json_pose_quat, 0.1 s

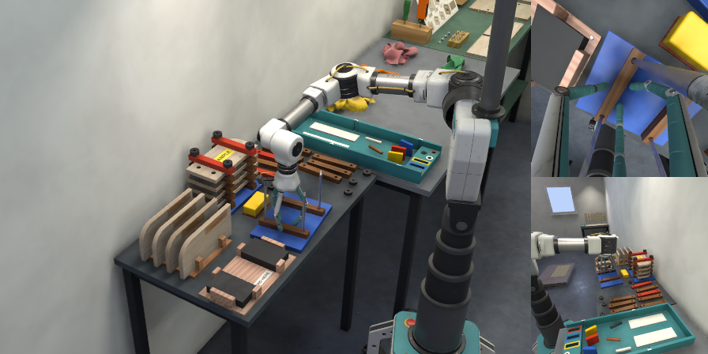R 538 29 41, 1 3 -100, -26 -96 -3, 45, tips 0 -30 199, 25 15 199, -25 15 200. Base. Camera 230 1751 1437, 17 -80 -57, -98 -21 0
{"arm": {"position": [0.538, 0.029, 0.041], "rotation": [0.014, -0.991, 0.133, -0.003], "gripper": 0.045, "thumb": [0.000, -0.030, 0.199], "index": [0.025, 0.015, 0.199], "middle": [-0.025, 0.015, 0.200]}, "base": [0.000, 0.000, 0.000]}

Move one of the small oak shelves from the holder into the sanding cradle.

{"arm": {"position": [0.538, 0.029, 0.088], "rotation": [0.019, -0.964, 0.265, -0.016], "gripper": 0.046, "thumb": [0.000, -0.029, 0.199]}}
